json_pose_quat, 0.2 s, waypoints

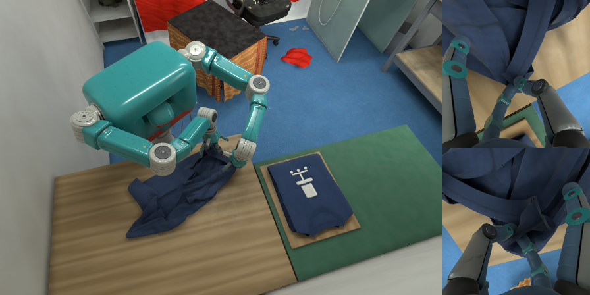R 320 108 68, 21 -5 -98, -96 16 -22, 2, tips 0 -8 123, 75 0 122, 0 8 121, -84 0 118. L 449 122 71, -24 4 -97, -95 18 24, 0, tips 0 5 124, 75 0 122, 0 -8 123, -75 0 122. Base. Camera 776 -307 1132, -35 36 -86, 71 70 0
{"right": {"position": [0.320, 0.108, 0.068], "rotation": [0.065, -0.641, 0.760, -0.090], "gripper": 0.002, "thumb": [0.000, -0.008, 0.123], "index": [0.075, 0.000, 0.122], "middle": [0.000, 0.008, 0.121], "ring": [-0.084, 0.000, 0.118]}, "left": {"position": [0.449, 0.122, 0.071], "rotation": [0.079, 0.634, -0.763, -0.094], "gripper": 0.000, "thumb": [0.000, 0.005, 0.124], "index": [0.075, 0.000, 0.122], "middle": [0.000, -0.008, 0.123], "ring": [-0.075, 0.000, 0.122]}, "base": [0.000, 0.000, 0.000]}

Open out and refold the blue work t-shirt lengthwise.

{"right": {"position": [0.321, 0.115, 0.041], "rotation": [0.065, -0.641, 0.760, -0.084], "gripper": 0.000, "thumb": [0.000, 0.023, 0.096], "index": [0.076, 0.000, 0.121], "middle": [0.000, -0.029, 0.083], "ring": [-0.085, 0.000, 0.118]}, "left": {"position": [0.450, 0.130, 0.042], "rotation": [0.074, 0.635, -0.763, -0.093], "thumb": [0.000, -0.027, 0.094], "middle": [0.000, 0.032, 0.080]}, "base": [-0.001, 0.000, 0.001]}
